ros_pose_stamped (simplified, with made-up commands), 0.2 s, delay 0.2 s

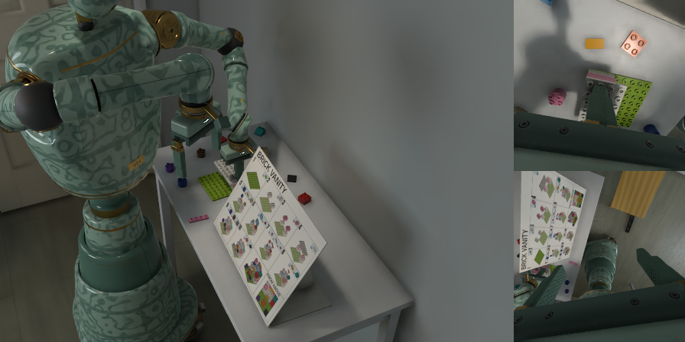R 464 -104 512, 0 0 -100, 0 -100 0, 110. L 254 334 68, -1 2 -100, -47 -88 -1, 0. Base. Camera 1122 -870 1302, -43 64 -63, 83 56 2
right_pose: {position: {x: 0.4636, y: -0.1037, z: 0.5120}, orientation: {x: 1.000, y: 0.000, z: 0.002, w: 0.000}}
right_gripper: {position: 0.1100}
left_pose: {position: {x: 0.2538, y: 0.3337, z: 0.0678}, orientation: {x: -0.971, y: 0.240, z: 0.006, w: 0.007}}
left_gripper: {position: 0.0000}
base: {forward: 0.0000, left: 0.0000, turn_left: 0.000}

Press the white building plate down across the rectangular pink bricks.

right_pose: {position: {x: 0.4648, y: -0.1027, z: 0.5116}, orientation: {x: 1.000, y: 0.000, z: 0.001, w: 0.001}}
left_pose: {position: {x: 0.2526, y: 0.3341, z: 0.0703}, orientation: {x: -0.971, y: 0.240, z: 0.004, w: 0.004}}
base: {forward: 0.0000, left: 0.0001, turn_left: 0.000}
